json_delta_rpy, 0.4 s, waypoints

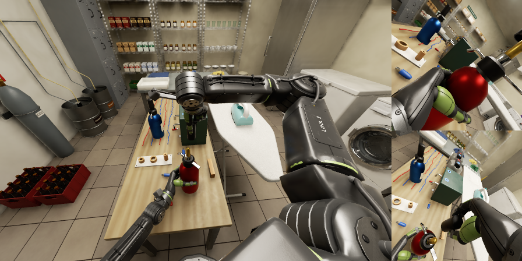R 457 -230 375, 1 1 -100, 78 -62 0, 27, tips 15 24 124, 24 68 125, 6 65 125, -10 43 56, -22 41 51. L 431 -201 115, -8 -99 -9, -100 8 -1, 95, tips 15 12 123, 21 -100 125, 4 -96 125, -12 -96 122, -28 -97 106. Base. Head -29 39. Camera 96 -44 691, 67 -38 -63, -49 -87 0

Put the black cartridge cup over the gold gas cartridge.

{"right": {"position": {"x": -22.5, "y": 30.6, "z": 6.4}, "rotation": {"roll": 0.3, "pitch": 0.4, "yaw": 4.2}, "grip": 0.13, "thumb": {"thumb_x": 0.9, "thumb_y": 16.4, "thumb_z": -4.1}, "index": {"index_x": -1.2, "index_y": -7.0, "index_z": -1.2}, "middle": {"middle_x": -0.2, "middle_y": -8.0, "middle_z": -2.8}, "ring": {"ring_x": -0.1, "ring_y": 0.3, "ring_z": -0.1}, "little": {"little_x": 0.4, "little_y": 0.0, "little_z": -0.1}}, "left": {"position": {"x": -0.2, "y": 0.4, "z": -2.3}, "rotation": {"roll": 0.1, "pitch": 0.2, "yaw": 0.0}, "grip": 0.82, "thumb": {"thumb_x": -3.0, "thumb_y": -22.0, "thumb_z": 4.0}, "index": {"index_x": -0.4, "index_y": 5.6, "index_z": 1.3}, "middle": {"middle_x": -0.3, "middle_y": 13.6, "middle_z": -0.9}, "ring": {"ring_x": 0.5, "ring_y": 3.2, "ring_z": 0.0}, "little": {"little_x": 0.0, "little_y": -1.0, "little_z": 0.0}}, "base": {"forward": 0.0, "left": -0.1, "turn_left": 0.0}}
